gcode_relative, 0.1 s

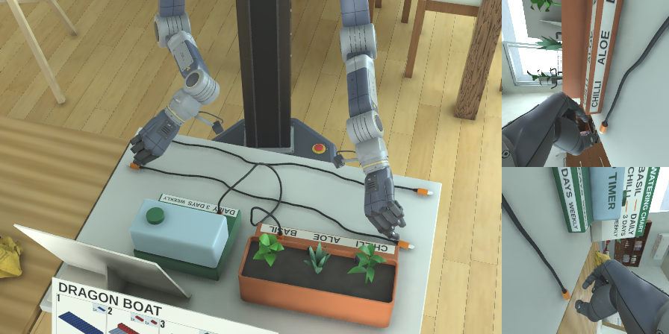R 468 -297 815, -15 -71 -69, 97 -23 3, 13, tips 15 27 125, 15 66 125, 6 44 75, -10 40 66, -21 39 59. L 692 316 813, 36 62 -69, -90 43 -8, 12, tips 15 -27 124, 15 -66 126, 7 -43 74, -10 -41 65, -21 -39 59. Base. Camera 1593 76 2045, -66 -6 -75, -4 100 -5

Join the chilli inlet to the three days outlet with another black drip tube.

T1 G91 G1 X0.0 Y0.0 Z0.0 A0.0 B0.0 C0.0 S12.9
T2 G91 G1 X0.0 Y0.0 Z0.0 A0.0 B0.0 C0.0 S12.6
